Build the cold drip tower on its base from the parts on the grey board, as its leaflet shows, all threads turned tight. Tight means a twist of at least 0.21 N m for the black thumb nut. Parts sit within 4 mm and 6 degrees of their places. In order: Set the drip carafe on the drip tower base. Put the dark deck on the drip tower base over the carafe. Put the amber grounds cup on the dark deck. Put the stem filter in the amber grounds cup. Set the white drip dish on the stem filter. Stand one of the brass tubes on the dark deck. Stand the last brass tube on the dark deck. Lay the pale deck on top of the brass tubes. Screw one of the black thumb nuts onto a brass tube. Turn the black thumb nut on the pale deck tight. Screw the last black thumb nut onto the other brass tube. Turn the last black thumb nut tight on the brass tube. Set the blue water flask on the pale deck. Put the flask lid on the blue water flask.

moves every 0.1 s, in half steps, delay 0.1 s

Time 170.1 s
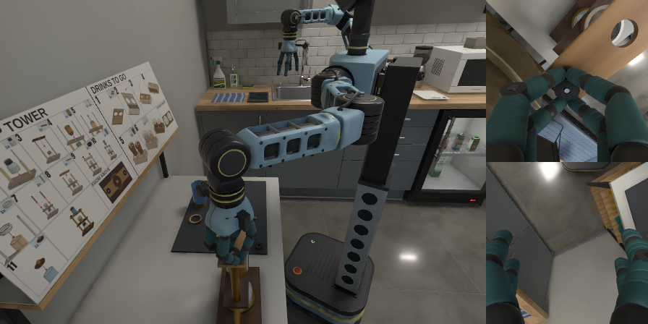C529 R553556571500600500445500416112t519434631i519566631m481566631r481434631e625503597 L491597339500600500576500564000t519507630i519491631m481493630r481509631e557544377

hold
L504498499500500500500
hold
hold
hold
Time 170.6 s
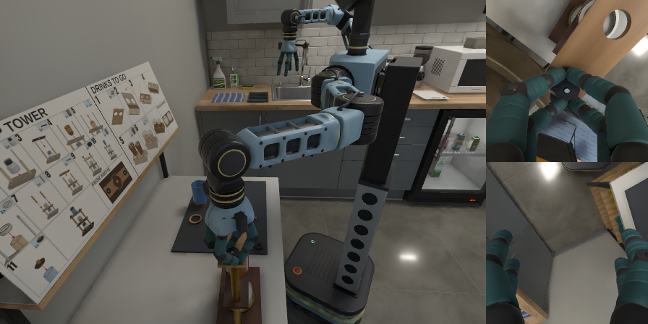C529 R553556571500600500445500416112t519434631i519566631m481566631r481434631e625503597 L491597339500600500582500557000t519506630i519491631m481493630r481509631e557544377

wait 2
Lt500503501i500500499m500496501r500501500
Lt500510501i500493500m500490501r500507500
Lt500515501i500488500m500485501r500513500
L504498501t499515501i500487500m500485501r500513500
Lt500510500m500490500
Lt500504500m500495500
hold
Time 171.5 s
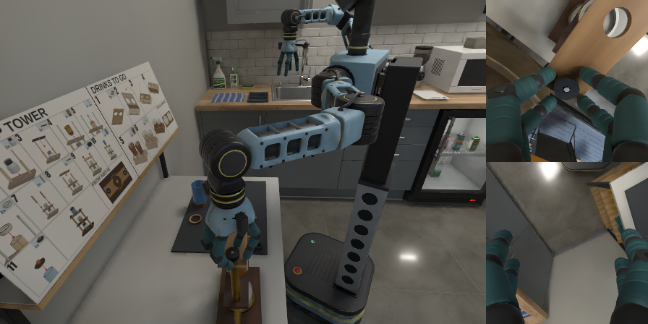C529 R553556570500600500445500416112t519434631i519566631m481566631r481434631e625503597 L491597338500600500582500557027t519522631i519479631m481479631r481521631e557544377

hold
hold
L502498500500498500500
L502498501500468500500
L502498501500428500500
L502498501500392500500e498502500
